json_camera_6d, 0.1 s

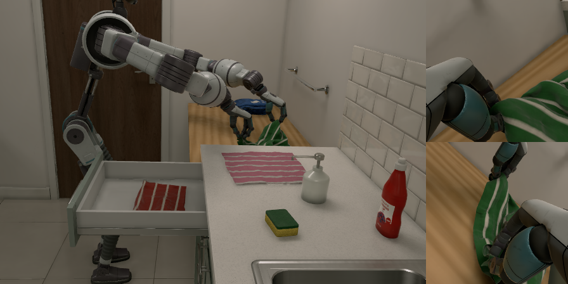R 136 -34 1961, 2 92 38, 93 -16 34, 0, tips 23 50 150, 29 70 153, 6 71 153. L 333 -106 2112, 6 95 32, -99 3 12, 0, tips 22 -50 151, 30 -70 154, 6 -68 153. Base. Camera 1503, 5 -94 -33
{"right": {"position": [0.136, -0.034, 1.961], "rotation": [-0.373, -0.344, 0.862, 0.928, -0.162, 0.337], "gripper": 0.000, "thumb": [0.023, 0.050, 0.150], "index": [0.029, 0.070, 0.153], "middle": [0.006, 0.071, 0.153]}, "left": {"position": [0.333, -0.106, 2.112], "rotation": [-0.100, 0.325, -0.940, -0.993, 0.027, 0.116], "gripper": 0.000, "thumb": [0.022, -0.050, 0.151], "index": [0.030, -0.070, 0.154], "middle": [0.006, -0.068, 0.153]}, "base": [0.000, 0.000, 0.000]}

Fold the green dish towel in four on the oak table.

{"right": {"position": [0.140, -0.055, 1.956], "rotation": [-0.388, -0.361, 0.848, 0.921, -0.185, 0.343], "gripper": 0.000, "thumb": [0.023, 0.052, 0.149], "index": [0.029, 0.067, 0.152], "middle": [0.006, 0.071, 0.153]}, "left": {"position": [0.323, -0.129, 2.127], "rotation": [-0.106, 0.324, -0.940, -0.992, 0.028, 0.122], "gripper": 0.000, "thumb": [0.023, -0.056, 0.149], "index": [0.029, -0.065, 0.152], "middle": [0.006, -0.068, 0.152]}, "base": [0.000, 0.000, 0.000]}
